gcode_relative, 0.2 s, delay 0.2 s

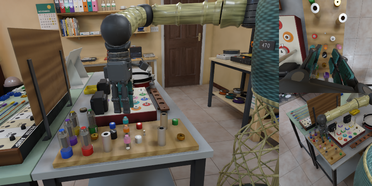R 672 7 140, -1 -1 -100, 29 96 -1, 34. Base. Camera 658 527 361, -7 -94 -33, -99 10 -6

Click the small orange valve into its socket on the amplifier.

G91 G1 X0.4 Y-0.2 Z-12.2 A0.0 B0.0 C0.0 S33.4
